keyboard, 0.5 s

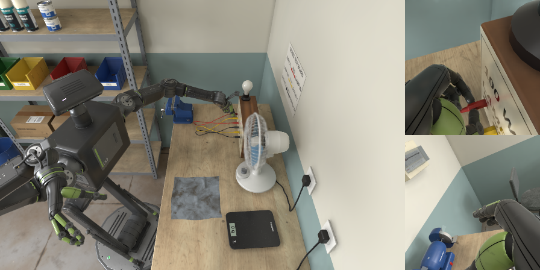R -290 602 314, 87 45 -19, -19 -5 -98, 96, tips 15 -12 123, 21 106 124, 4 106 125, -13 107 122, -28 104 102. L 185 1073 1243, 47 87 -17, 0 -20 -98, 3, tips 18 -33 107, 18 -58 109, 6 -45 63, -10 -43 56, -22 -41 51. Base. Camera 1977, -1 71 71, 100 2 0

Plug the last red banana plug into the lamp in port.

R> d1 L> a37 r48 s2 i1 e2 l2 z24 thumb -2 18 5 index -3 -24 3 middle 0 2 9 ring 0 2 6 little 1 3 6
